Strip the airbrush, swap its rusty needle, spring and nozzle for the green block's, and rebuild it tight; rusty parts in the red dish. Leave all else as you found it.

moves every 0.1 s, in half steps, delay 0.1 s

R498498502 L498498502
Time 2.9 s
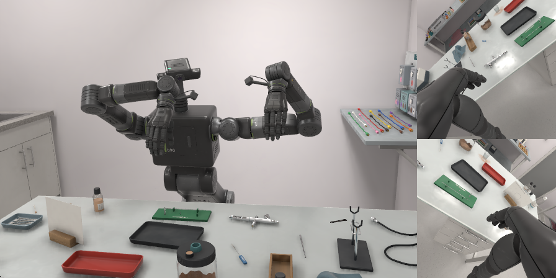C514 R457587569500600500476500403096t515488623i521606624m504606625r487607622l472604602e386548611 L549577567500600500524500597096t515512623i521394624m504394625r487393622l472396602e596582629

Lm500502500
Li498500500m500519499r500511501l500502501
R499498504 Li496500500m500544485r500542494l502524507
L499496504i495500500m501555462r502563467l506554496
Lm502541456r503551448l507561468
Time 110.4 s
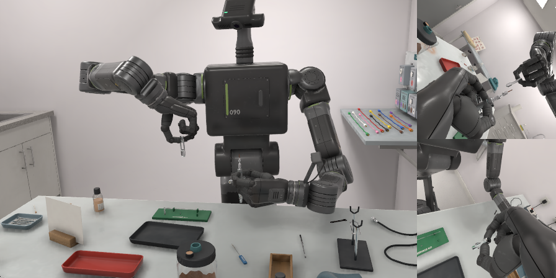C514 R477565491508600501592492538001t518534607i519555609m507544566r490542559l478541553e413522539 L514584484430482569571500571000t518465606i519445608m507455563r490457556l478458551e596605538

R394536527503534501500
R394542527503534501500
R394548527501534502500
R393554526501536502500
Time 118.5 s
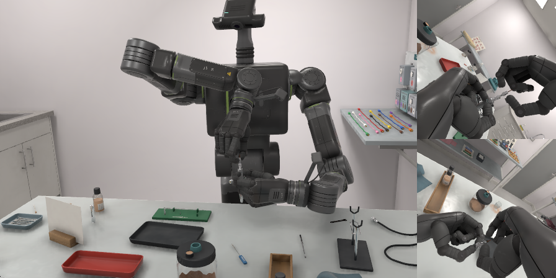C514 R515576482499600495454495411005t518532606i518562608m506543575r490540566l479539560e451509518 L514584484430482569571500571000t518465606i519445608m507455563r490457556l478458551e596605538

R501496502501492502500i501495500
R501498502500486500500i501495500
R501498502500476500500t500501500i501495500
R499498503500462500500t500497500i500495500
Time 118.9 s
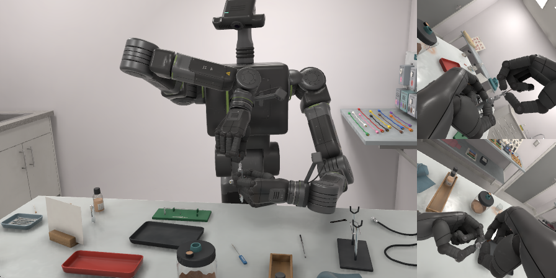C514 R515576482498600495460495408000t518536606i519556608m506543575r490540566l479539560e450509518 L514584484430482569571500571000t518465606i519445608m507455563r490457556l478458551e596605538

R498498501499444498500t500500499i500498499m500500499r500500499l500500499e444506521
R500498500499432498500t501505497i501496497m500500497r500500497l500500497
R501498502499428498500t501510495i501494495l501500497
R501498502499428498500m500500497r500500497
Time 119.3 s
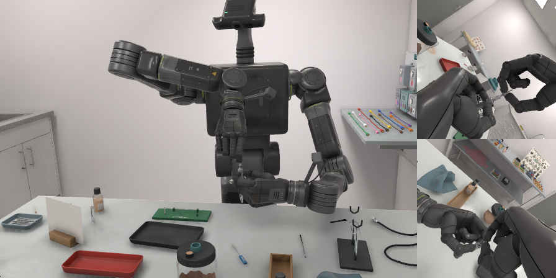C514 R515576482500600495496495400000t518536606i519553608m506544573r490540565l479539559e440511522 L514584484430482569571500571000t518465606i519445608m507455563r490457556l478458551e596605538

R501498502499428498500t501509496i502492496m500500497r500500497l501501497e441518530
R503498501499426498500i502491495m500500497r500500497
R503498501500426500500t500509496m500500497r500500497
R503498501500428500500m500500497r500500497l500500498
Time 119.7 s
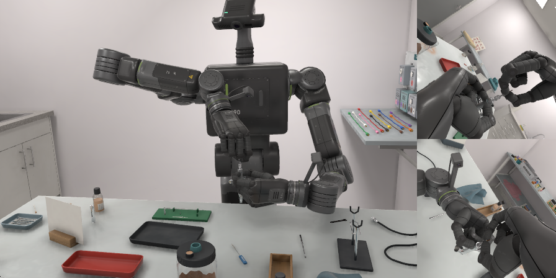C514 R515576482504600496546495411000t518537606i522553608m506544569r490540561l479540555e427515528 L514584484430482569571500571000t518465606i519445608m507455563r490457556l478458551e596605538

R503498501497428499500
R503498501497426499500m500500497r500501497l500500498
R503498503497426499500
R503498503499426498500t503509495m500500497l500501498
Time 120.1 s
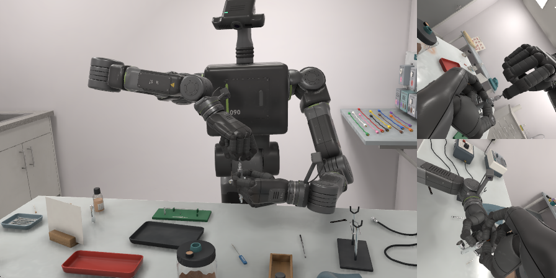C514 R516576481506600498584494446000t516538606i523552608m506544566r490540558l479540553e423521529 L514584484430482569570500571000t518465606i519445608m507455563r490457556l478458551e596605538

R503500503500426500500
R504500505500426500500t504509495m500501498r499501499e531538471
R504498505500426500500
R504498505497426499500
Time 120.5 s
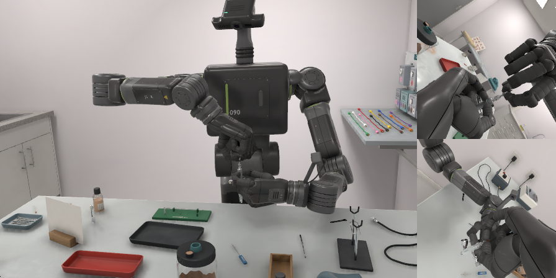C514 R516576482507600501600493495000t517537606i524553608m506544563r490541557l478541551e426531524 L514584484430482569571500571000t518465606i519445608m507455563r490457556l478458551e596605538

R504498505497426499500r500502499l500501500
R502500505500426500500e563510465
R502500504500426500500
R502500504498426501500
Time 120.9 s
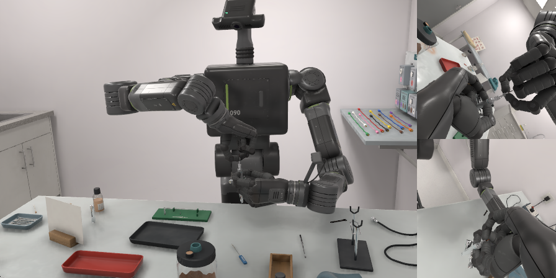C514 R517576482506600504588492546000t518537606i524553608m506545563r490543556l478542551e438535517 L514584484430482569571500571000t518465606i519445608m507455563r490457556l478458551e596605538

R500500504498428501500t503509495i497491493
R500498504498426501500e577494477
R500498504500426500500
R500498504500426500500
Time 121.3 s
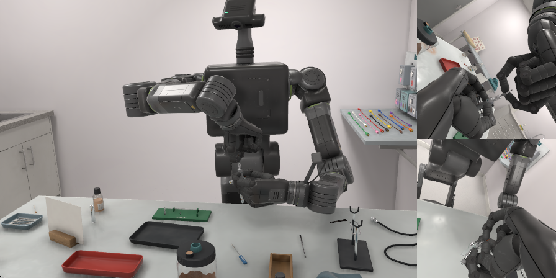C514 R517576482504600506553493584000t518537606i523553608m506545563r490543556l478542551e453536512 L514584484430482569571500571000t518465606i519445608m507455563r490457556l478458551e596605538

R501500506498428501500e570476491
R500500504498432501500e565438499
R497498503498444501500e558428503
R497498503500460500500e544448506
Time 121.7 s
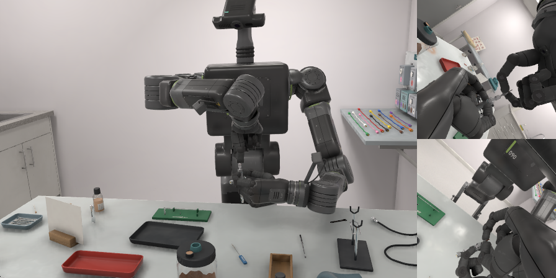C514 R517576483501600507505493600000t518537606i523553608m506545563r490543556l478542551e467529510 L514584483430482569571500571000t518465606i519445608m507455563r490457556l478458551e596605538

R497498503500480500500
hold
hold
Rt504509496i498491494
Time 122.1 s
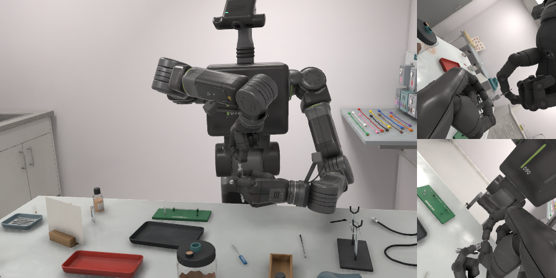C514 R517576483499600507486493599000t518537606i523553608m506545563r490543556l478542551e473523510 L514584484430482569571500571000t518465606i519445608m507455563r490457556l478458551e596605538

hold
Rt501504498i499496497
R499500503497502499500t499500500i502500500
R499500503497514499500t498499500i502501500
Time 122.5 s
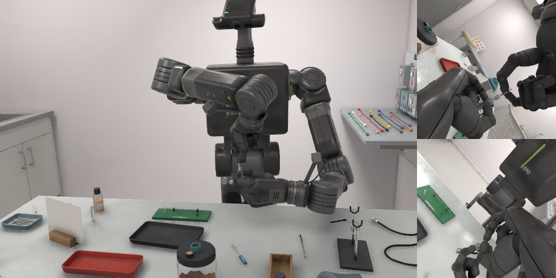C514 R516576483499600507487493599000t520537606i520553608m506545563r490543556l478542551e472523510 L514584484430482569571500571000t518465606i519445608m507455563r490457556l478458551e596605538

R499498503499528498500t499498500i501502500
R501498502501550497500t500497500i501503500e462498504
R500498500502572499500t500495500i501506500m500500502r500499501l500499501
R498498501500590500500t499495501i499507500m500499506r500499502l500500503e413510510
